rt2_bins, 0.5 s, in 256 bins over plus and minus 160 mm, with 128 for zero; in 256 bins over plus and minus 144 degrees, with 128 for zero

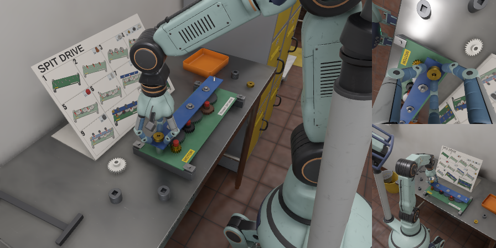R 345 99 958, -1 -1 -100, 100 -5 -1, 37, tips 0 -26 146, 23 14 147, -23 14 147. Base. Camera 9 547 1499, 36 -65 -67, -87 -50 1

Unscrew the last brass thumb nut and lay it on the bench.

0 128 128 128 128 128 71 189 128 128 128 128 128 128 128 128 128 128 128 128
